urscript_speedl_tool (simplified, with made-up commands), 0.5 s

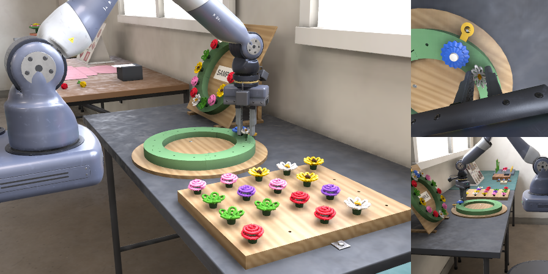R 101 334 1166, 0 100 0, 94 0 -34, 22. Base. Camera 396, -1 29 96, 100 2 0

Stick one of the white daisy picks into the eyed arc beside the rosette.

speedl(in_tool([-0.002, 0.000, 0.014, 0.00, 0.00, 0.00]), a=5)
rq_move(125)
set_base([0.000, 0.000, 0.000])
